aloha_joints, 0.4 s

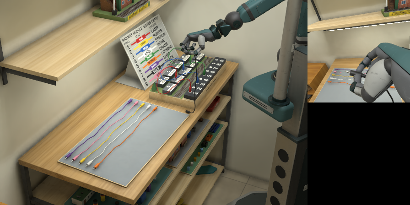R joints -66 -15 137 -1 64, 221 442 1239, -26 72 -64, 94 34 -1, 1, tips 17 35 106, 18 56 108, 6 45 63. Torso joints 697. Base. Camera -1200 1541 2102, 71 -47 -52, -55 -84 0
[-1.143, -0.259, 2.390, -0.020, 1.110, 0.01, 0.017, 0.035, 0.106, 0.018, 0.056, 0.108, 0.006, 0.045, 0.063, 0.697, 0.000, 0.000, 0.000]

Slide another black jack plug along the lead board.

[-1.022, -0.269, 2.301, 0.081, 1.103, 0.00, 0.018, 0.042, 0.103, 0.020, 0.049, 0.104, 0.006, 0.045, 0.063, 0.697, 0.000, 0.000, 0.000]
